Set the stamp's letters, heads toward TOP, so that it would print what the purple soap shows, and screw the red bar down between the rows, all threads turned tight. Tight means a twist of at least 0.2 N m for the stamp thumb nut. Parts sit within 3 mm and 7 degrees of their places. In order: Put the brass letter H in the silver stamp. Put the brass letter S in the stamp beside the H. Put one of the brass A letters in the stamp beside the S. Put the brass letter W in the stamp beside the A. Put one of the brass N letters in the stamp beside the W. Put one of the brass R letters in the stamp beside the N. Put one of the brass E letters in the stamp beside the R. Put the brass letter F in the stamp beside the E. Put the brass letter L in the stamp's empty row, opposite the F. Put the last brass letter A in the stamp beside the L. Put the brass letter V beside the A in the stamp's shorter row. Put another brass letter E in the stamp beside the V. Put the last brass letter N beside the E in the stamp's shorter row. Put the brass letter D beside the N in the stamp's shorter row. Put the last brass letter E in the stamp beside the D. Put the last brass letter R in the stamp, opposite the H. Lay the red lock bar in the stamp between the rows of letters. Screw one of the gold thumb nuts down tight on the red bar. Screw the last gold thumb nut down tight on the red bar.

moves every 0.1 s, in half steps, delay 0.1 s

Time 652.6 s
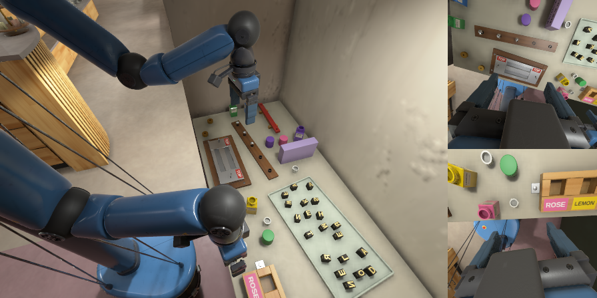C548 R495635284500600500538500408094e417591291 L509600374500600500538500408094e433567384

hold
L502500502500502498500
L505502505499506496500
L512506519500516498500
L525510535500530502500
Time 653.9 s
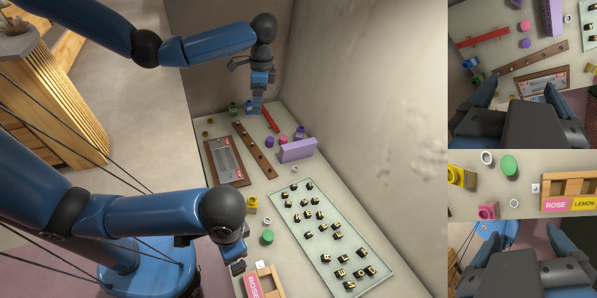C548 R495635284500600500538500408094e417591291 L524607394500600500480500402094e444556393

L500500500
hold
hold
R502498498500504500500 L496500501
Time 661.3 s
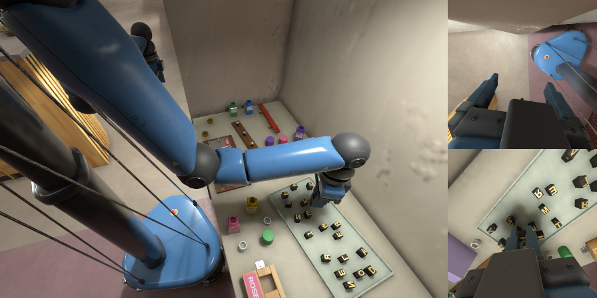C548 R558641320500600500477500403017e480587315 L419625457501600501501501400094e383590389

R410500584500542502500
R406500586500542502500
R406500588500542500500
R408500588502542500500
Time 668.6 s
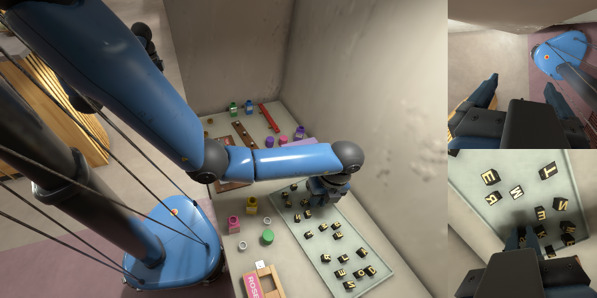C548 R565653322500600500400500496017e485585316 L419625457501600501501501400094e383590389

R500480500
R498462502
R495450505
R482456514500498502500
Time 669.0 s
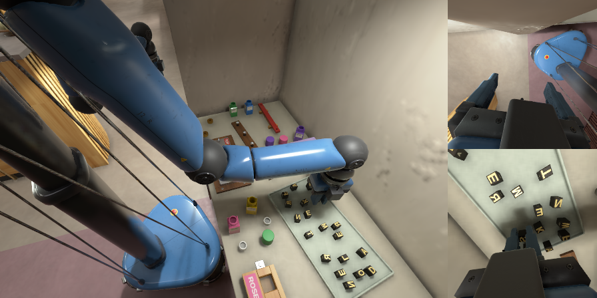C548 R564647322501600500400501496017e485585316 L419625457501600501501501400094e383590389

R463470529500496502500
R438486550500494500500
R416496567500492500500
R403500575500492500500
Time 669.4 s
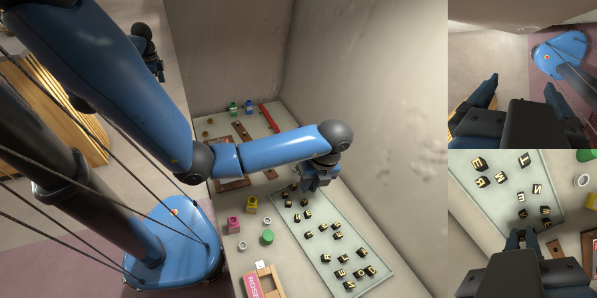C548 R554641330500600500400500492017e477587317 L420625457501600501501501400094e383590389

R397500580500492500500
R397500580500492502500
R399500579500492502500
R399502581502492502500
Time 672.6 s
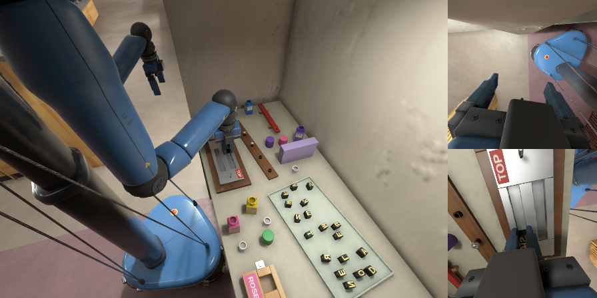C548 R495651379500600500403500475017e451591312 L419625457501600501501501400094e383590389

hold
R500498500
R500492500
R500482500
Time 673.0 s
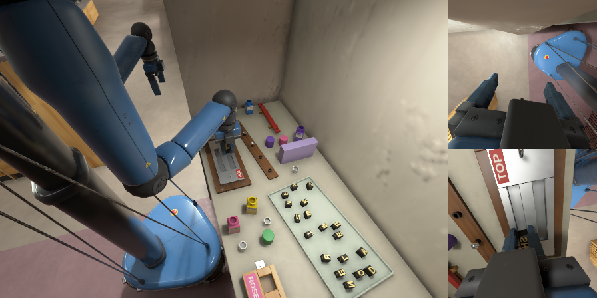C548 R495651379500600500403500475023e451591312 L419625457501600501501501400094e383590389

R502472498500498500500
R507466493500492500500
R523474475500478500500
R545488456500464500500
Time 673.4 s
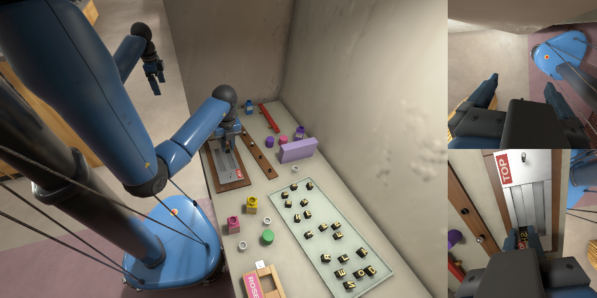C548 R496646378500600500404500472023e451591312 L419625457501600501501501400094e383590389

R564496433500456500500
R580498417500450500500
R589500410498448500500
R595500407498446498500
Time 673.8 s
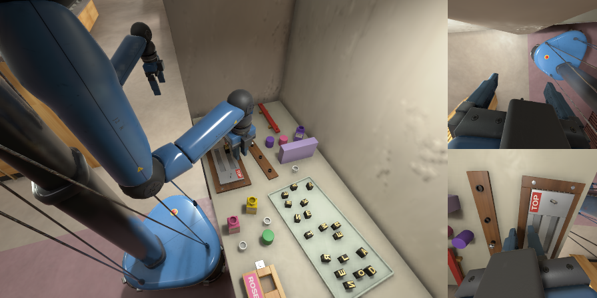C548 R509644365500600501418500443023e449591312 L419625457501600501501501400094e383590389

R595500407500446498500
R593500408500448498500
R593500406498448498500
R595500405498446498500
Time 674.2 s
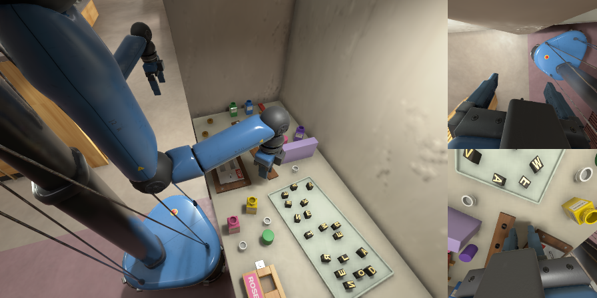C548 R529644344500600501446501416023e455591315 L419625457501600501501501400094e383590389

R595498405498446498500
R595498407498448498500
R595500407498448500500
R595500405498446500500
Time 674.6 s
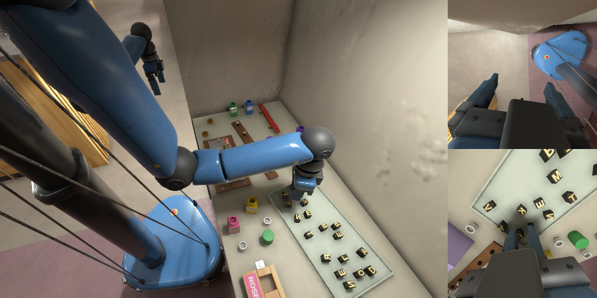C548 R550644324500600501484500401023e470589315 L419625457501600501501501400094e383590389

R595498405500446498500
R595498407500448498500
R592498412498448498500
R584498417498448498500
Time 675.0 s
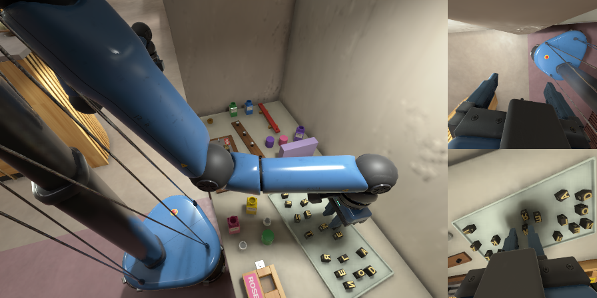C548 R570644303500600501524501403023e491582310 L419625457501600501501501400094e383590389

R566498435498454498500
R545500458500464498500
R526508479500478500500
R511514493
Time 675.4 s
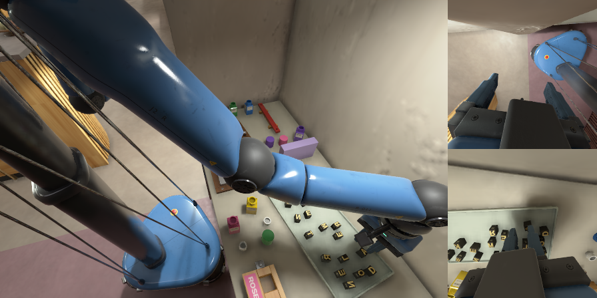C548 R584645288500600500555500416023e507572303 L420625457501600501501501400094e383590389

R502510498498498498500
hold
hold
R502506502
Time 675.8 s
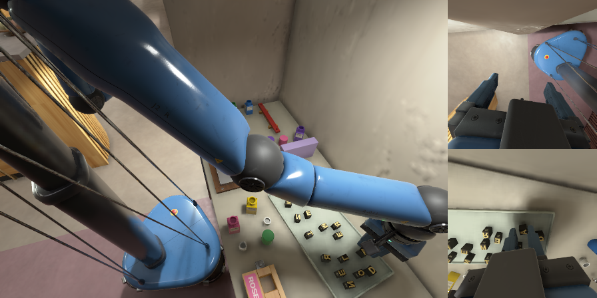C548 R586647287500600500558500419023e509570302 L419625457501600501501501400094e383590389

R502514502
R502518500
R500520500
R500518500
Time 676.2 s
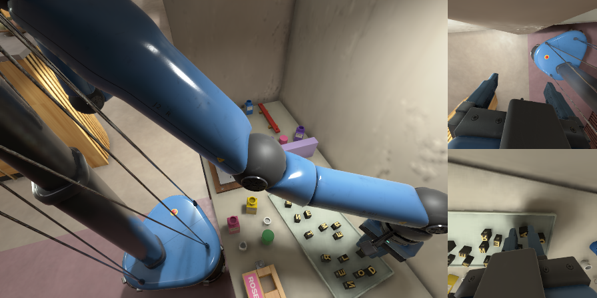C548 R586649287500600500558500419023e510569302 L419625457501600501501501400094e383590389

R500516500500500500477
hold
hold
hold
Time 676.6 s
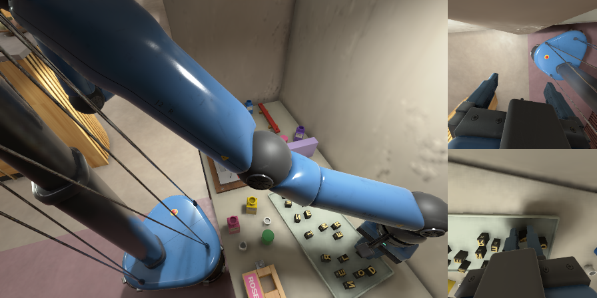C548 R586653287500600500558500419017e512568302 L419625457501600501501501400094e383590389

hold
R500492500
R500480500
R500462500
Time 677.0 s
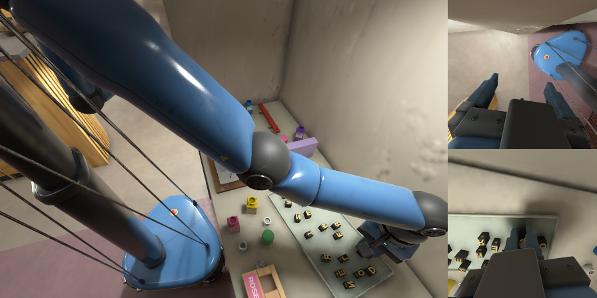C548 R586651287500600500558499419017e511568302 L419625457501600501501501400094e383590389

R498448500
R497454504500504500500
R487472512502512502500
R469488528502526502500
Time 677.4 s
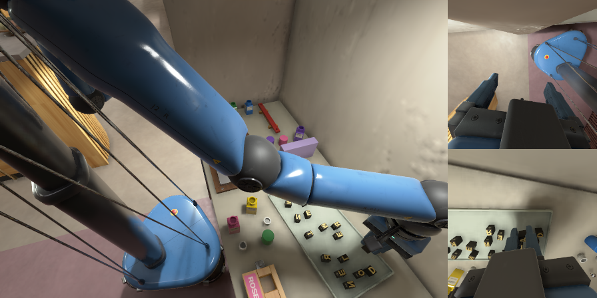C548 R585642288500600500556500417017e508571303 L419625457501600501501501400094e383590389

R450496549500540500500
R428500570498550500500
R412500584500554500500
R405500591500554500500
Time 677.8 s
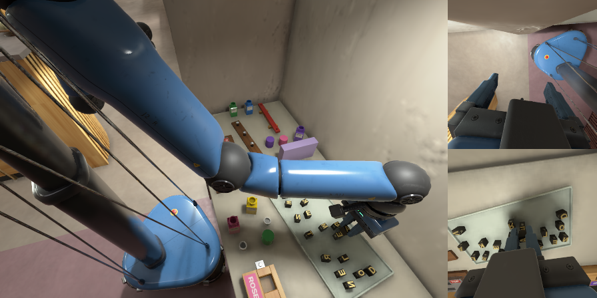C548 R573641300500600499527499404017e496580308 L420625457500600501501501400094e383590389

R403500591500554500500
R405500591502554502500
R405502591502554502500
R405502593502554502500
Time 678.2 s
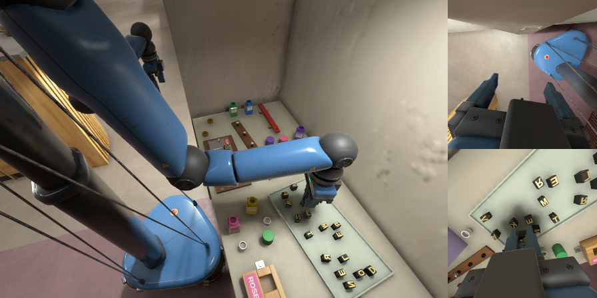C548 R552641320500600500486500401017e475588315 L419625457501600501501501400094e383590389

R405502593502554500500
R405500593500556500500
R403500593500556502500
R403502593502554502500
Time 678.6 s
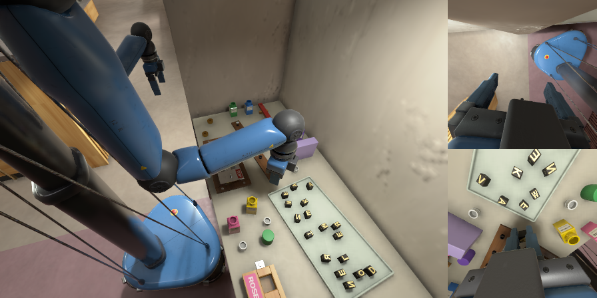C548 R531641340501600499447499415017e457591315 L419625457501600501501501400094e383590389

R405502593502554500500
R407502592502554500500
R409502590502554502500
R418502581502554502500
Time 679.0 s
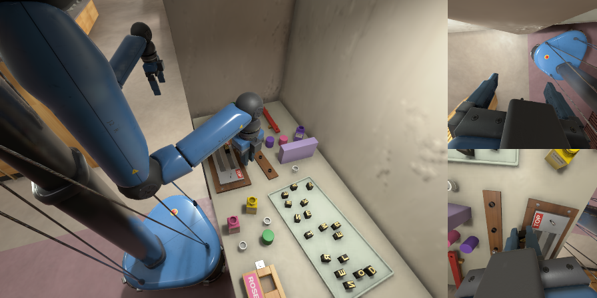C548 R510641360501600499418500443017e448591311 L419625457501600501501501400094e383590389

R430504569502550502500
R453516546502536502500
R477528525500522500500
R491530511500512500500
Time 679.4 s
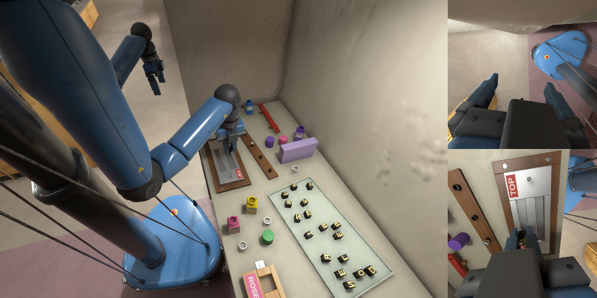C548 R497644373500600500404500472017e449591310 L419625457501600501501501400094e383590389

R499522504
R500512500
hold
hold
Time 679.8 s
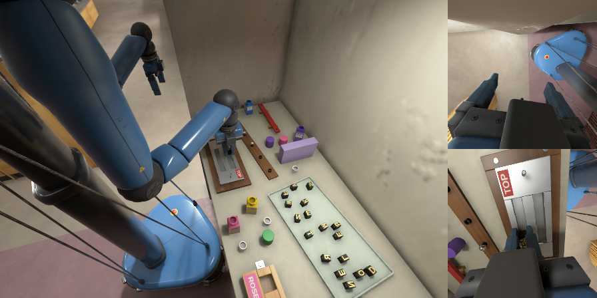C548 R497648374500600500403500475017e449591310 L419625457501600501501501400094e383590389

hold
R498500502
R499502504
R499506506
R499508504
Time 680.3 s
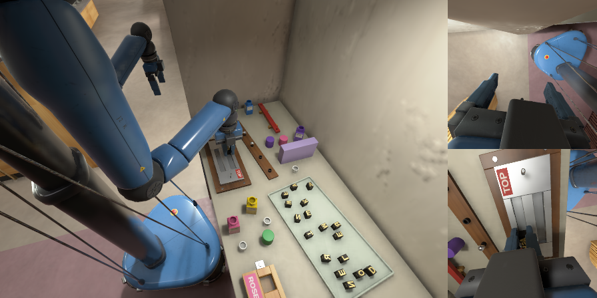C548 R496648374500600500403500475017e449591310 L419625457501600501501501400094e383590389

R500508502
R500508500
R500508500
R498508502
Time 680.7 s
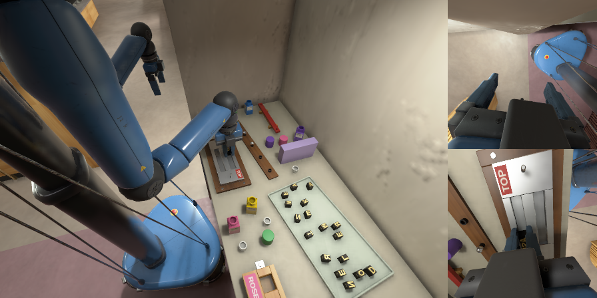C548 R496650375500600500403500475017e449591310 L419625457501600501501501400094e383590389

hold
hold
hold
R500502500500500500510
R500502500500500500506
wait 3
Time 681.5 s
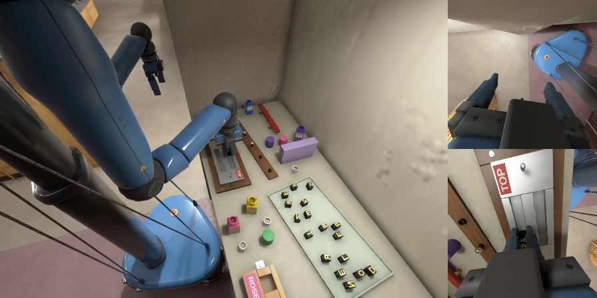C548 R496651375500600500403500475017e449591310 L419625457501600501501501400094e383590389

hold
R500494500
R500486500
R500474498
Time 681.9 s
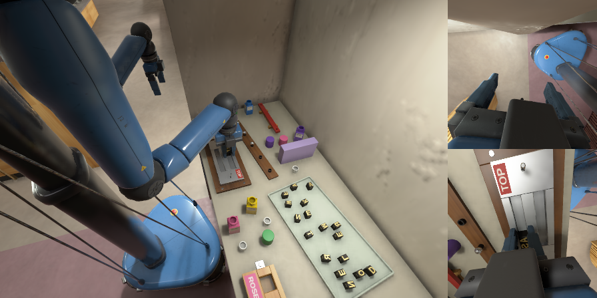C548 R496651375500600500403500475023e449591310 L419625457501600501501501400094e383590389

R503466496
R514470484500504500500
R530484466500510500500
R549496441500514500500
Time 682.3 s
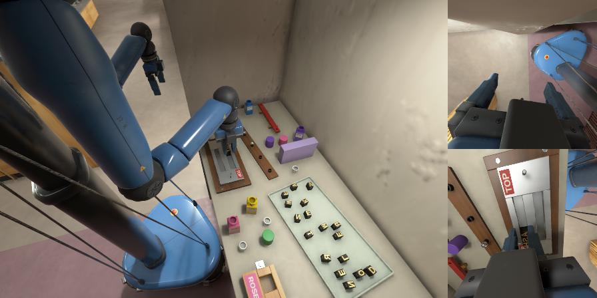C548 R498645373500600500403500476023e449591310 L419625457501600501501501400094e383590389

R568500419500514500500
R581500405500516500500
R584500401500516500500
R586500400498516500500
